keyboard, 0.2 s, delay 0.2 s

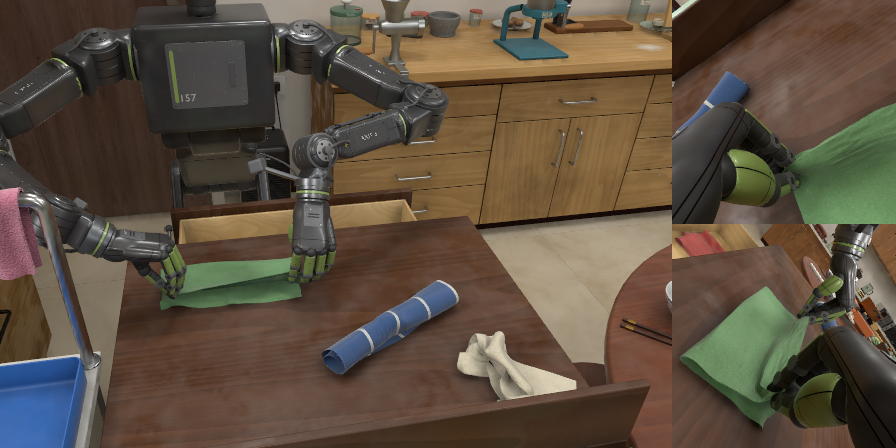R -280 669 827, 31 95 -8, 90 -27 35, 0, tips 13 42 124, 22 50 125, 3 50 126, -13 47 121, -27 49 109. L -62 670 863, -17 99 0, -15 -2 99, 0, tips 14 -38 125, 22 -50 125, 4 -48 126, -13 -47 122, -28 -49 109. Base. Camera 1496, 1 54 84, 100 -1 0

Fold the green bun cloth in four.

R> d1 f3 s2 L> f4 s2
